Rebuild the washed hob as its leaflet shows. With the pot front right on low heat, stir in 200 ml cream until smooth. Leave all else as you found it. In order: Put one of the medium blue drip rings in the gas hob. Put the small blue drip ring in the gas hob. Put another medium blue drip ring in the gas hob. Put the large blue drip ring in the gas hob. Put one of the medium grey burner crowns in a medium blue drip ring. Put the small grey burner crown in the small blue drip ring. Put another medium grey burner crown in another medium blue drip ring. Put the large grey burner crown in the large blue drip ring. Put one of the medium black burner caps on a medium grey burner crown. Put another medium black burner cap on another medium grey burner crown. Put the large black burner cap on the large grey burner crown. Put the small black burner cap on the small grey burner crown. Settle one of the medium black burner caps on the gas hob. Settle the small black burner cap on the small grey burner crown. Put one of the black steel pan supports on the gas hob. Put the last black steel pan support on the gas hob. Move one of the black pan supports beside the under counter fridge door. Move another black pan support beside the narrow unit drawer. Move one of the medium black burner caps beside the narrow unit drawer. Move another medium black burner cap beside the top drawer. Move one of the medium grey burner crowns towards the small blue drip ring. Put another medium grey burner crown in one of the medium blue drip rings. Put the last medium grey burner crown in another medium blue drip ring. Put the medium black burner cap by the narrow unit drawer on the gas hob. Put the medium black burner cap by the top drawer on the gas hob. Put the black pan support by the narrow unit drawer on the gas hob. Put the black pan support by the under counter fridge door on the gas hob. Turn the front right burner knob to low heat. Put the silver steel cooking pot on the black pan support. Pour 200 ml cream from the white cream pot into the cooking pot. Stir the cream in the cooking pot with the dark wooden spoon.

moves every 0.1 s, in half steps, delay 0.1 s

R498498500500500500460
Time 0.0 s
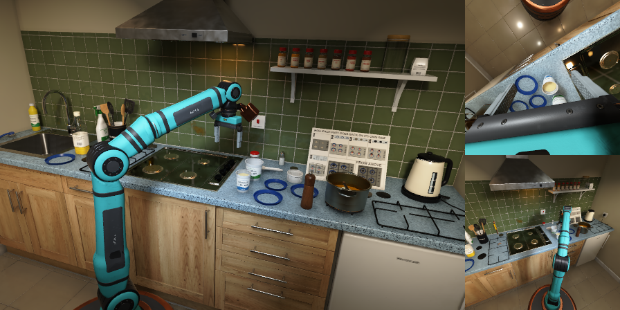C521 R500608562500600500419500559110

R500494492500504500460
R501490480502508500460
R507482456503520503460
R515476434507532504460
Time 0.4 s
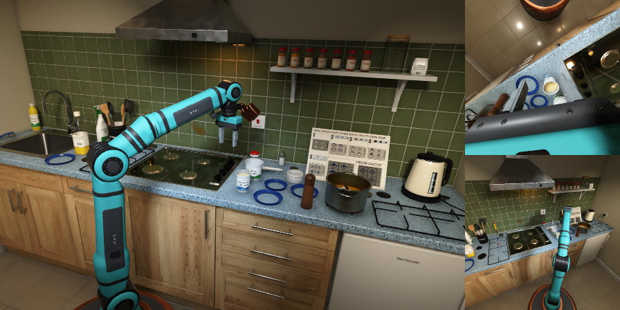C521 R501608560500600500420500561051

R525476418509546506475
R536484408510558509500
R544500416512566509500
R551522430513572507500
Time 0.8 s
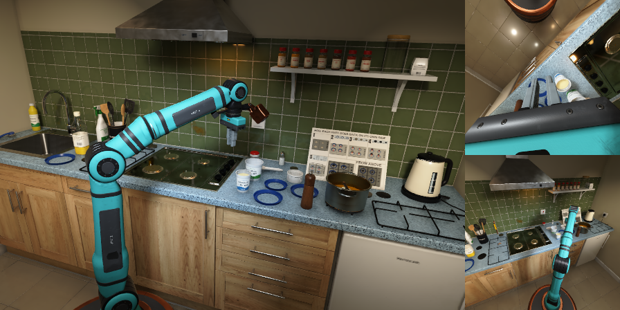C521 R505605548497600506439493579015

R556548456514574503500
R563572481516574502500
R568596509516572500500
R573618531517572498500
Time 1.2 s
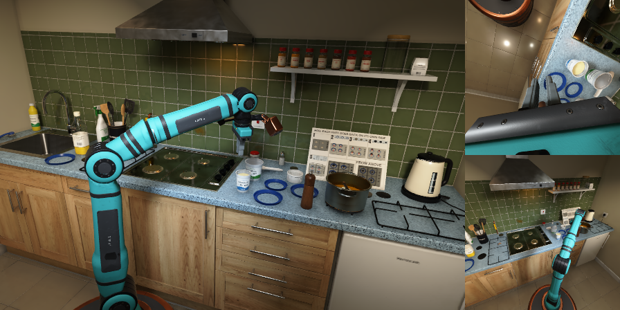C521 R515613541498599516476484596015

R575632548515570498500
R574640558516570496500
R573644562516570496500
R573644562517568496500
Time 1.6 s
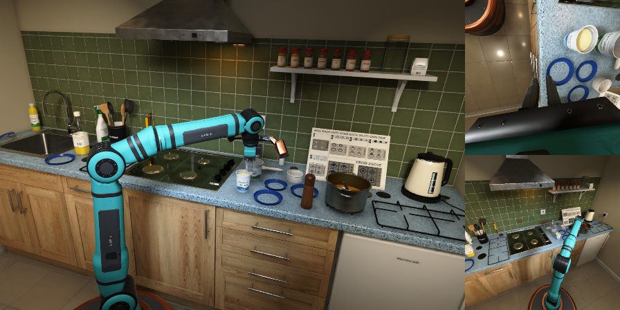C521 R527634548506597524514476596015

R568634556515564498500
R560618550513556497500
R547594541511544497500
R533568531509532498500
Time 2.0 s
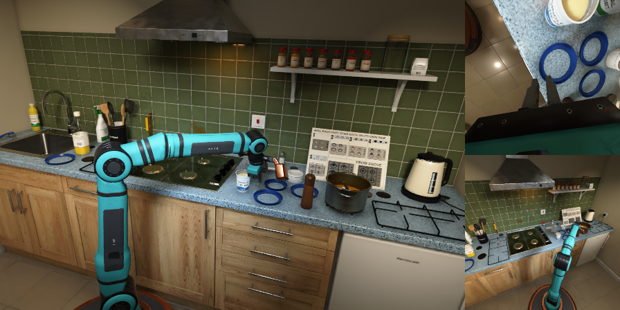C521 R538655557516595528546468583015

R520540519505520497500
hold
R501506502
hold
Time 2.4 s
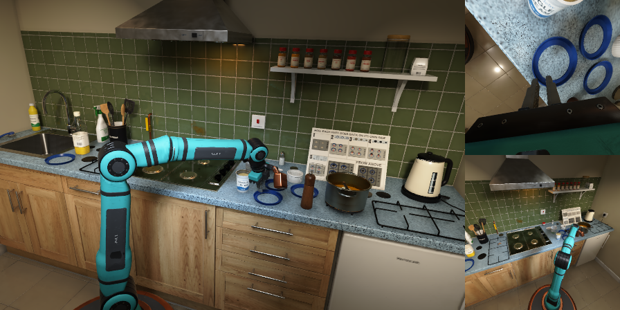C521 R542663560520594528555465576015

hold
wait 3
R496494501
hold
hold
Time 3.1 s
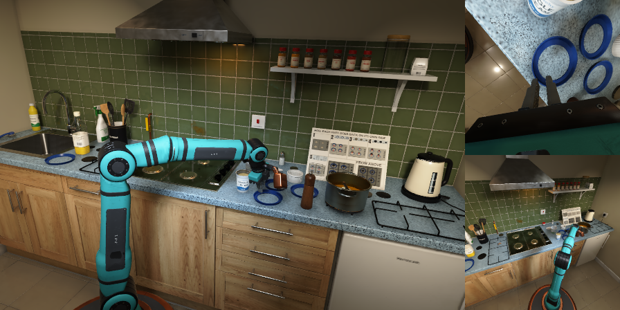C521 R542663560521594528555465576015

R496496499
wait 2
R497510497
R495524495
R494548492502502500500
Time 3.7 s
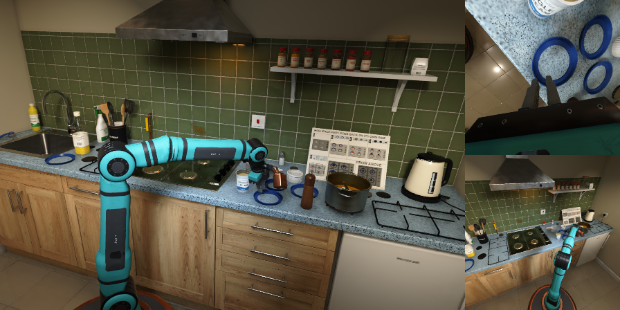C521 R542663560521594528555465576015

R494564490
R495568495
R498564500
R501552504
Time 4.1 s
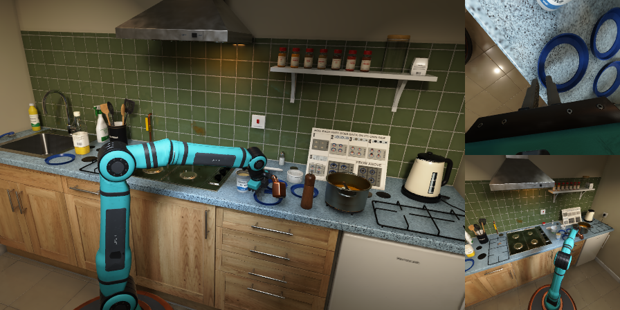C521 R542673559520594529555465575015

R504540507
R502524507
hold
hold
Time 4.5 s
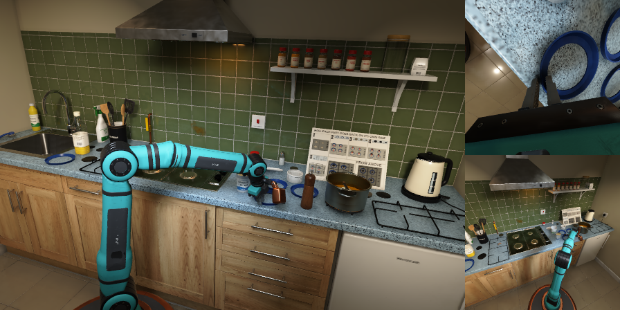C521 R542680560520594529555465575015

hold
R498498500500500500485
hold
hold
hold
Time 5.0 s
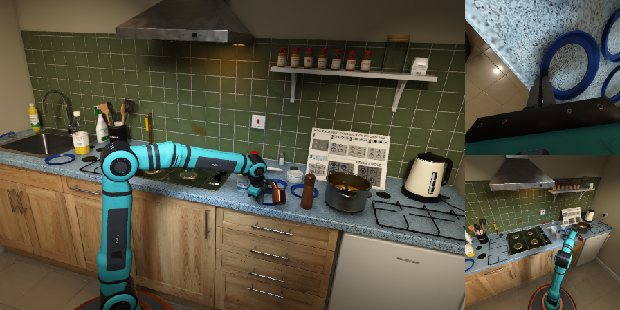C521 R542680560520594529555465576004

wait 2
R499484496
R500468492
R501446486
R499432479
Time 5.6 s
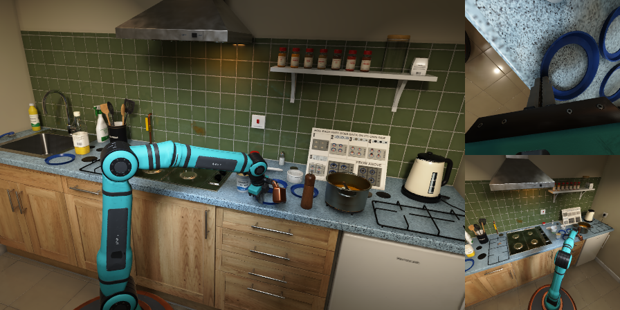C521 R543678559520594529555465575003

R495420472500496500500
R486412466500494500500
R471398453500488500500
R452388447500484498500
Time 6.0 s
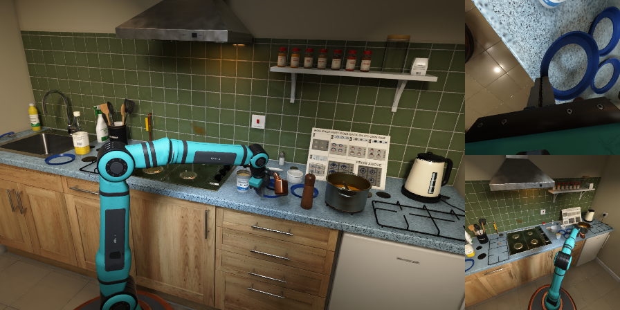C521 R542666555520594529554465577003

R416392466500476498500
R385412498500472500500
R362442541500472500500
R352470572500474500500
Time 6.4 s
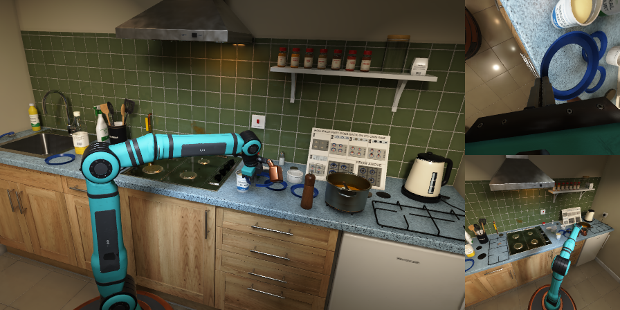C521 R529650550516594531544465583003

R349488592500476500500
R347496598502476500500
R347498600502476500500
R347498600501474502500
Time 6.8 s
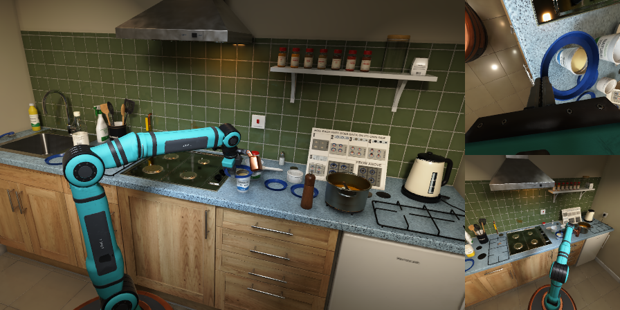C521 R505647564513594533532465588003

R348500602501474502500
R350502604501474502500
R355512610502474500500
R362522614502476500500
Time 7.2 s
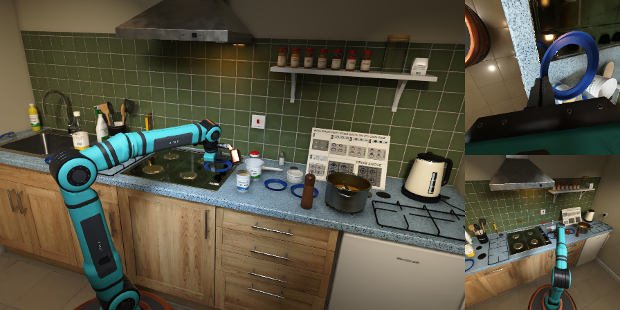C521 R482648581507594534519466592003

R373536621502476500500
R383548627501474502500
R393562632501474502500
R403568630501476502500
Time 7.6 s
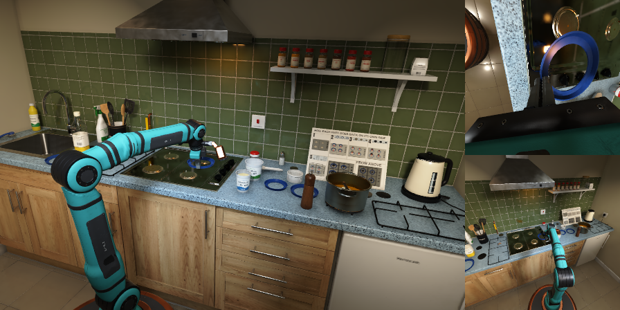C521 R462654600503594534506466594003

R416568619502478500500
R431562600504482501500
R452556568
R471548540502494500500
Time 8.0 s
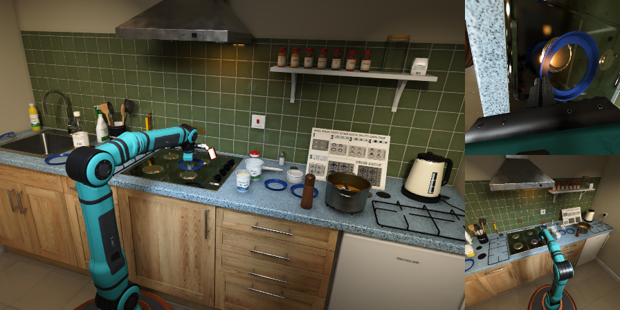C521 R449664618499594535495465594003

R487532517
hold
hold
hold
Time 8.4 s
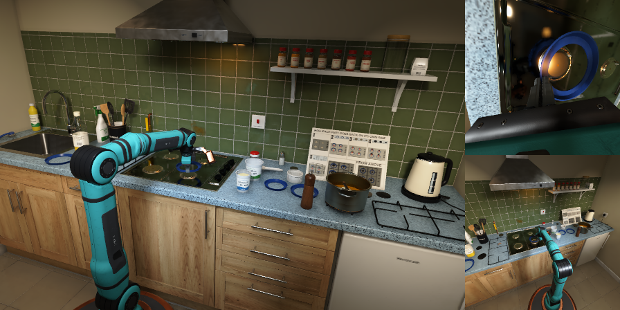C521 R447670622498594535494465594003

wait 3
R500498498502500500500
R503498497
hold
hold
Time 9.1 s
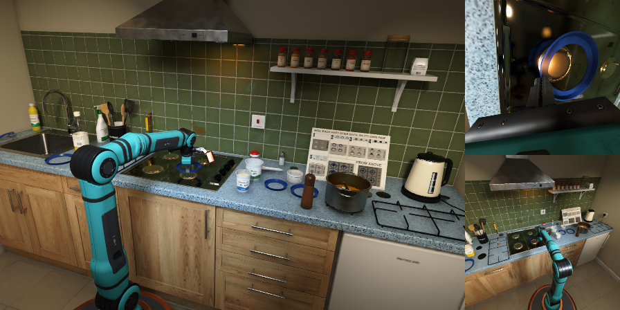C521 R447670622498594535494465593003

hold
hold
R497506497
R497518495500498500500
R496532493
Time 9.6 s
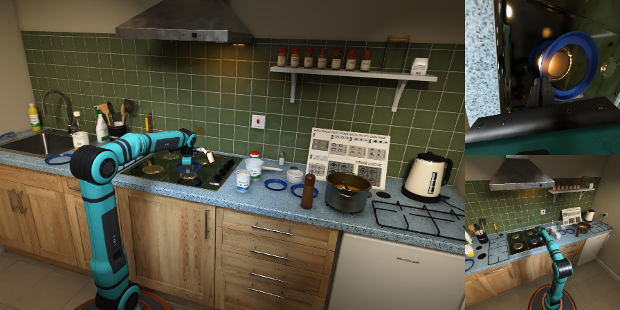C521 R447670622498594535494465593003

R496542493
R496544493
R497538495500500500500
R497532495
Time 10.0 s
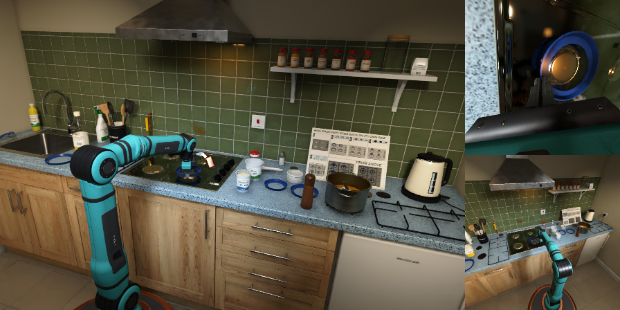C521 R446677621497594535493465593003

R499524498
R499514498
R499506498500500500510
hold
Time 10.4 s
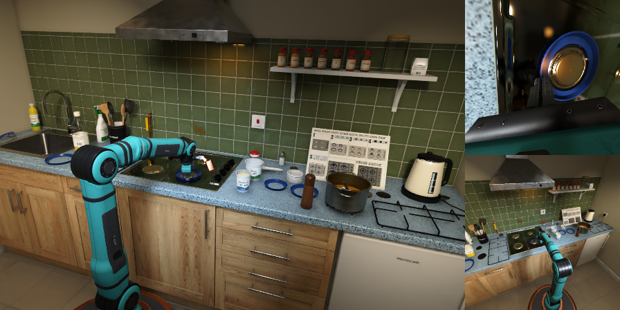C521 R446681621497594535493465593003

R500500498
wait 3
R500486494
R503470488
R515450481500498500500
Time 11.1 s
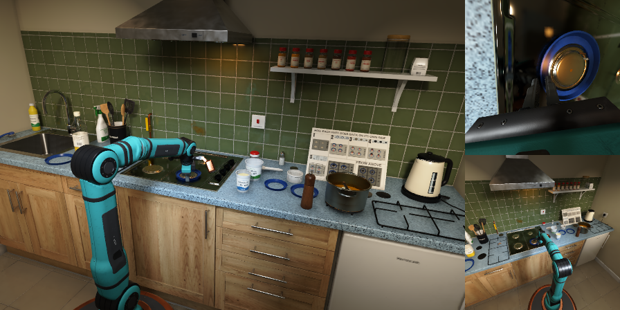C521 R446681621497594535493465593013

R534438478500496500500
R568428476500492500500
R599424475500488500500
R624420476500484500500
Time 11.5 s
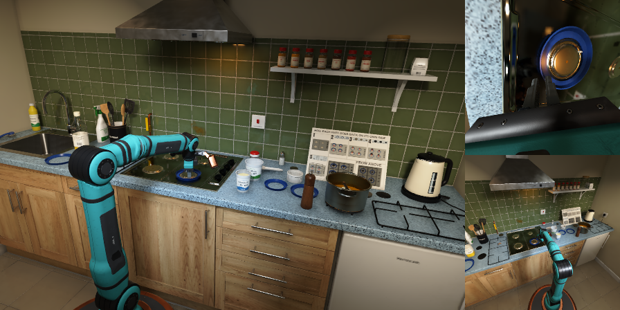C521 R451673618497594535492465593013

R638418475500482500503
R645416475500482500500
R649416474500482500500
R651422472500482500500
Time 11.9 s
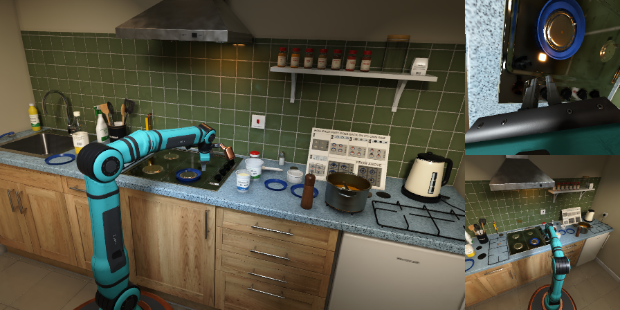C521 R472660614493594534483465592016

R655430473500482498500
R660442472500482498500
R662456471500482498500
R666474470500482500500
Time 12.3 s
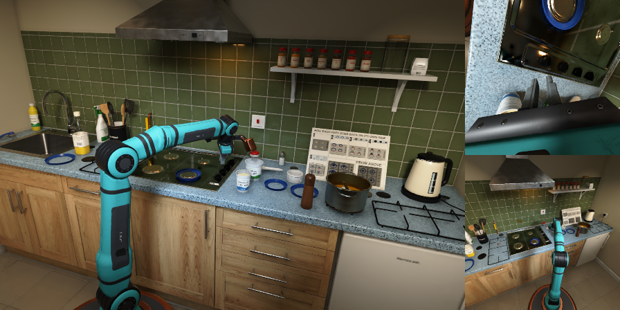C521 R497648610490594534473465590016

R668492470500480500500
R668510470500480500500
R666524472500480500500
R662540471500482500500
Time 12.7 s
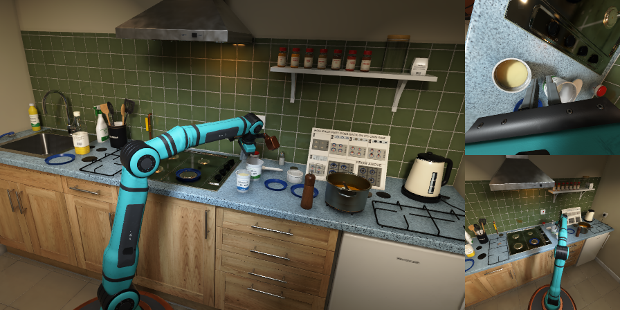C521 R524646605486594532464465586016

R660550472500482498500
R657556474500484498500
R651558474500484498500
R636554475500486500500
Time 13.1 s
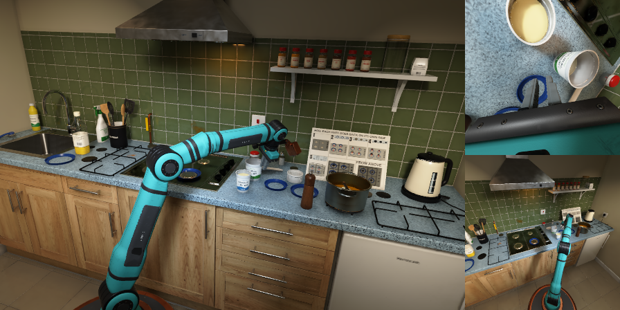C521 R550653601483594531455465582016

R617546478498486500500
R589534483
R561522488500492498500
R534510494
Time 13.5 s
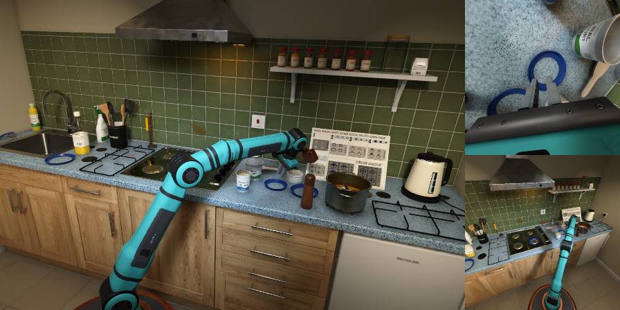C521 R571661597480594529449465578016

hold
hold
hold
hold
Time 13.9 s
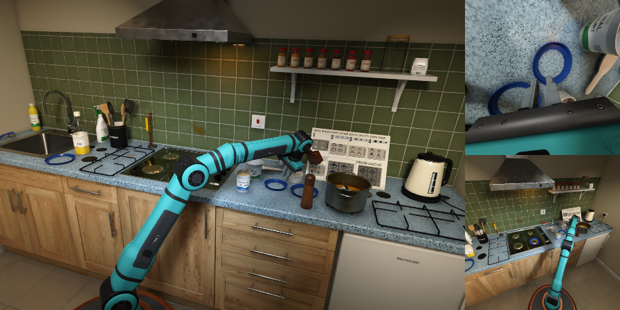C521 R575663597480594529447465577016

hold
R496498499
R499504498
R499516498
R501534494498500500500
R501556494
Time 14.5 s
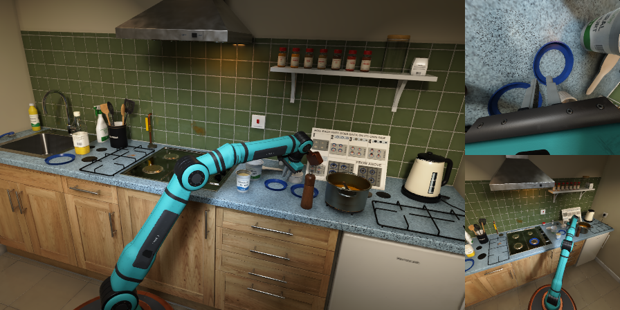C521 R576665597480594529447465577016

R501564494
R498564500500502500500
R495554503
R492544506
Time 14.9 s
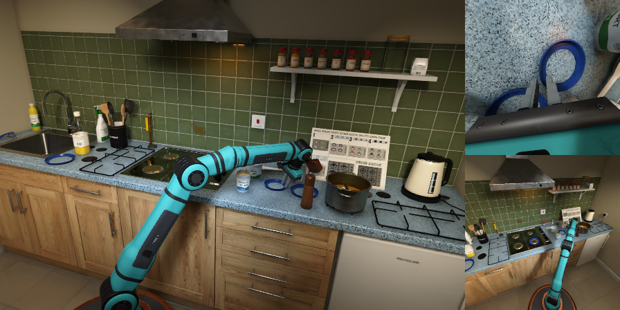C521 R576675596480594528448465578016

R492532506
hold
hold
hold
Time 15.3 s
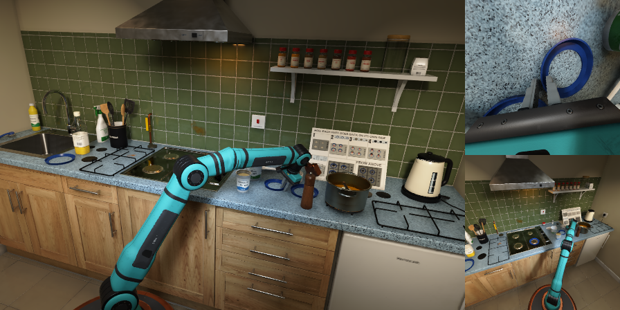C521 R576680597480594529448465578016

R496500501500500500484
hold
hold
hold
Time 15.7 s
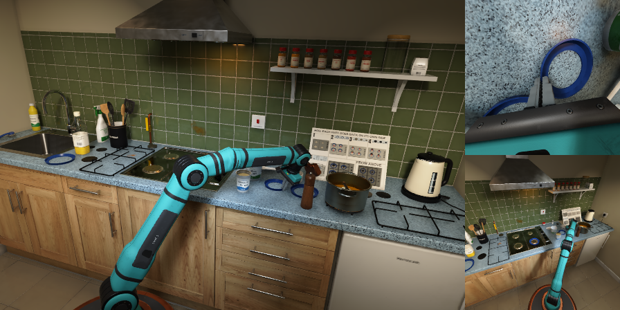C521 R575680597481594529448465578003

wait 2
R498484500
R498466500
R496438499500498500500
R496412499
R496380501500494500500
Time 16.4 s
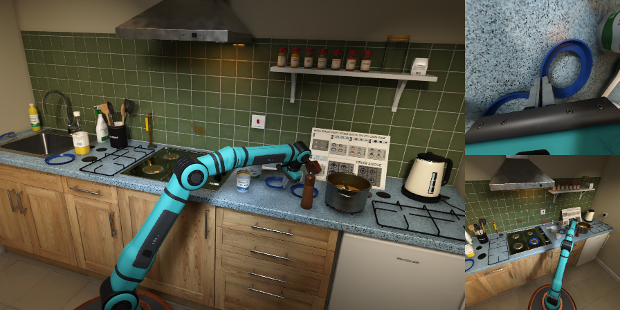C521 R575675597480594529447465578003

R493356504500492500500
R474344520500490500500
R447350540500488500500
R412386573500486500500
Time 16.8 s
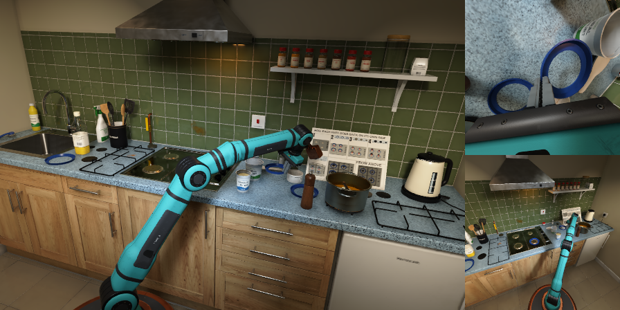C521 R574653599479594528444466576003

R383428596500486502500
R364466612500488502500
R357484617502490500500
R355494618502490500500
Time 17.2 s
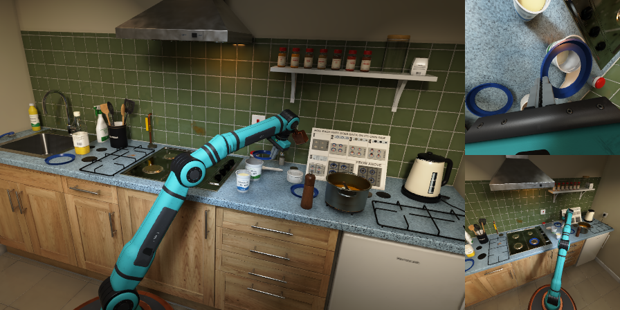C521 R556642614477594525439466572003

R354496620502490500500
R354498620502488500500
R356498620502488500500
R354500620502488500500
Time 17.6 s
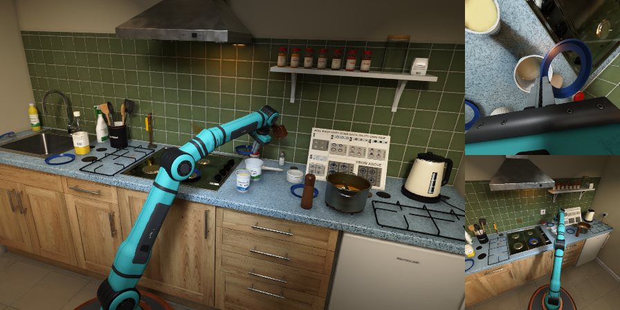C521 R534642633476594524435466568003

R356506620500490500500
R357520619500490500500
R359532617502490500500
R362550614502488500500
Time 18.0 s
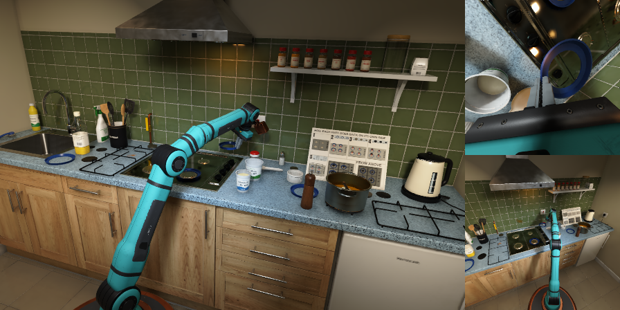C521 R511644652475594522431466564003

R365564610501488502500
R372578606501488502500
R378586601501490502500
R391586590502492500500
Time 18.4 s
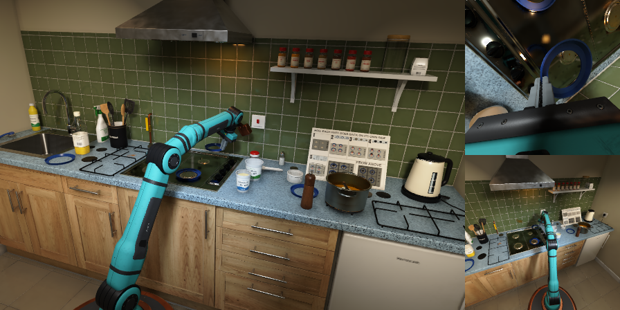C521 R490654670473594521427466559003

R407580575502492500500
R435566552
R462554530
R485534511
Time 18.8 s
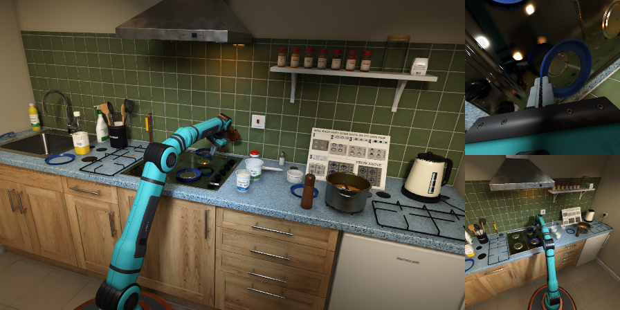C521 R475667682472594520424466555003

R496516501
R499502498500500500500
hold
hold
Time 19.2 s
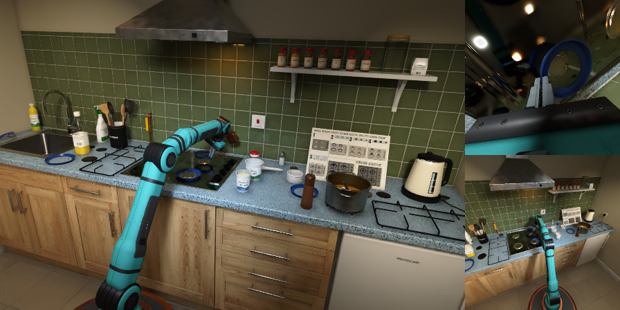C521 R474671683472594520424465555003

hold
R500512498
R500526498
R503542497
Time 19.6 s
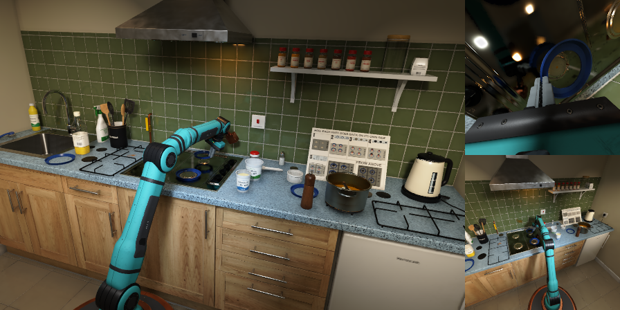C521 R474671683472594520424465555003

R501548496502500500500
R501544496
R501536496
R500522498
